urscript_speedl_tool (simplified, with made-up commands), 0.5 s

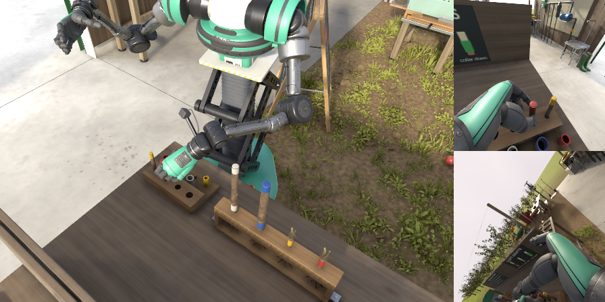R -427 529 973, 66 -4 -75, -74 10 -66, 96, tips 15 -12 123, 21 106 124, 4 106 125, -13 107 122, -28 104 102. L -193 843 722, -46 79 41, 63 -4 77, 12, tips 15 -28 125, 15 -68 125, 7 -44 74, -10 -40 66, -21 -39 59. Base. Camera 953, 0 73 69, 100 0 0

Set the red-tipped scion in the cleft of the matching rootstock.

right: speedl(in_tool([0.000, 0.000, 0.000, 0.00, 0.00, 0.00]), a=5)
right: rq_move(0)
right: set_thumb([0.000, 0.000, 0.000])
right: set_index([0.000, 0.000, 0.000])
right: set_middle([0.000, 0.000, 0.000])
right: set_ring([0.000, 0.000, 0.000])
right: set_little([0.000, 0.000, 0.000])
left: speedl(in_tool([-0.006, -0.002, 0.007, 0.00, 0.00, 0.00]), a=5)
left: rq_move(255)
left: set_thumb([0.000, -0.011, 0.000])
left: set_index([0.000, 0.010, 0.000])
left: set_middle([0.000, 0.000, 0.000])
left: set_ring([0.000, 0.000, 0.000])
left: set_little([0.000, 0.000, 0.000])
set_base([0.000, 0.000, 0.000])
